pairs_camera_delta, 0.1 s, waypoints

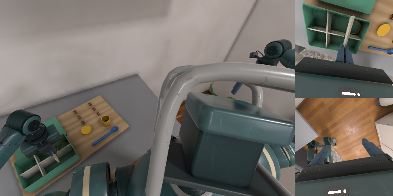R 452 -37 695, -9 67 74, 97 -12 22, 110. L -371 210 585, -8 67 73, 73 -46 50, 3. Base. Camera 725, 9 -67 -74

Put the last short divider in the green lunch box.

R: position x=+0 y=+0 z=+0 | L: position x=-1 y=+4 z=+4 rotation rx=+0.0 ry=+0.1 rz=+0.3 grip=-3 | base forward=+0 left=+0 turn_left=+0.0
